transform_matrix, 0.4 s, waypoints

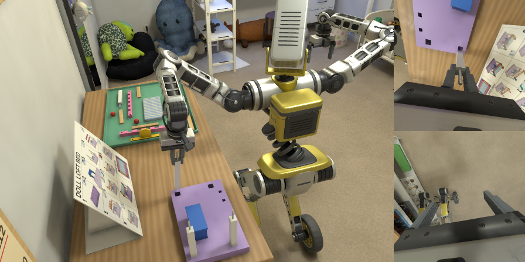R 320 -338 220, 0 0 -100, 0 -100 0, 110. L -174 497 193, 7 10 -99, -1 99 10, 19. Base. Camera -983 568 913, 79 -15 -60, -24 -97 -8
right matrix: 1.000 -0.001 0.000 0.320 -0.001 -1.000 0.001 -0.338 0.000 -0.001 -1.000 0.220; gripper: 0.110
left matrix: -0.998 -0.005 0.066 -0.174 0.002 0.995 0.102 0.497 -0.067 0.102 -0.993 0.193; gripper: 0.019
base: 0.000 0.000 0.000

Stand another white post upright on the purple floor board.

right matrix: 1.000 -0.001 0.000 0.320 -0.001 -1.000 0.000 -0.338 0.000 0.000 -1.000 0.220
left matrix: -0.998 -0.013 0.063 -0.185 -0.006 0.994 0.110 0.497 -0.064 0.110 -0.992 0.186; gripper: 0.010
